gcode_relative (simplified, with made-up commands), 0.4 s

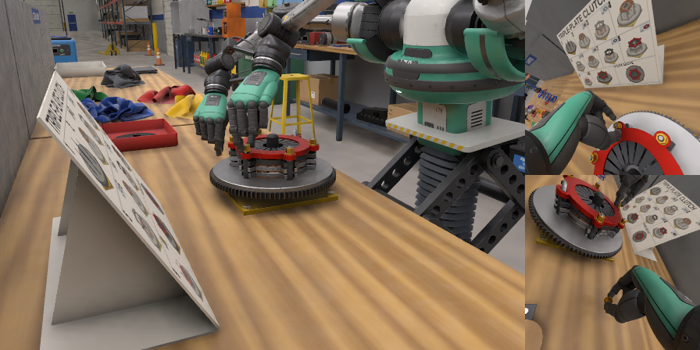R 498 -225 39, 0 1 -100, 50 87 0, 1, tips 15 34 124, 16 57 125, 7 45 63, -10 43 56, -22 42 50. L 521 41 123, 0 -1 -100, -77 -64 1, 9, tips 15 -30 124, 16 -64 125, 7 -43 69, -10 -42 63, -21 -39 57. Base. Camera 796 820 342, -35 -88 -32, -93 37 -1

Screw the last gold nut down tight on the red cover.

T1 G91 G1 X0.0 Y0.0 Z0.0 A0.0 B0.0 C0.0 S0.0
T2 G91 G1 X-1.3 Y-2.1 Z-0.3 A0.0 B-0.1 C45.5 S8.1
T2 M100 (middle) 0.0 -0.6 1.5
T2 M100 (ring) 0.1 1.0 1.9
T2 M100 (little) -0.5 -0.1 1.4
